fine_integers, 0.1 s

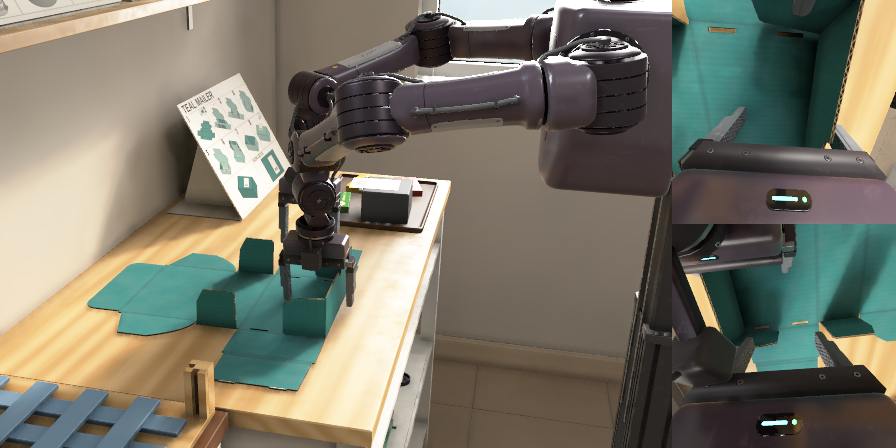R 551 -97 947, -1 8 -100, 100 -2 -1, 87. L 503 11 882, -2 -11 -99, -100 1 2, 108. Base. Camera 183 1295 1534, 21 -91 -36, -97 -23 2
55129,-9677,94669,-21993,-21562,-711,8737,50341,1067,88220,21418,-21686,905,10760,0,0,0

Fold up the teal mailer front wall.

54888,-9778,94126,-22027,-21652,-796,8772,50345,1053,87318,21437,-21689,835,10760,-7,3,0
